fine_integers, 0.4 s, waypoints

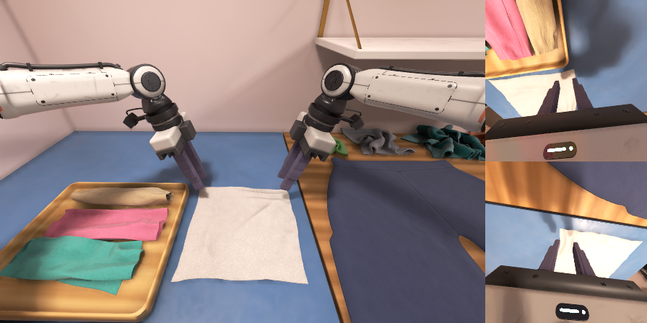R 567 -42 59, -4 31 -95, -99 -13 0, 34. L 541 181 55, 3 -29 -96, 99 12 0, 33. Base. Head 8 36. Camera 157 12 406, 80 11 -59, 14 -99 0
56684,-4226,5866,-21846,19226,3447,3447,54062,18061,5542,19290,21736,-2922,3293,0,0,0,1383,6269

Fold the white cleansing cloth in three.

56478,-4260,1706,-21849,19233,3429,3147,54294,17416,1640,19195,21647,-3092,3293,-1,2,-4,1366,6272
